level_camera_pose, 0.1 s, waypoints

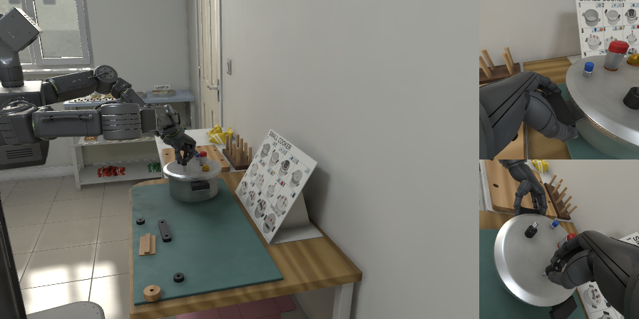R -201 460 1317, 0 100 1, 57 0 82, 12, tips 12 27 104, 20 50 105, 5 52 105, -8 36 47, -18 35 42. L -214 532 1492, 18 77 -62, -96 0 -27, 60, tips 13 -3 104, 18 -76 105, 4 -76 105, -11 -76 102, -23 -77 91. Base. Camera 624, 0 33 94, 100 0 0
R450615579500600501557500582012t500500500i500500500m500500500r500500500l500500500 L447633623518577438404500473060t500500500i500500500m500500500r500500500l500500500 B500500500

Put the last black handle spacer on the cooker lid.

R450617579500600500557500582000t502511497i499493498m501494498l501499501 L447633623518577438404500473046t501495501i499503501m500501500r501500500
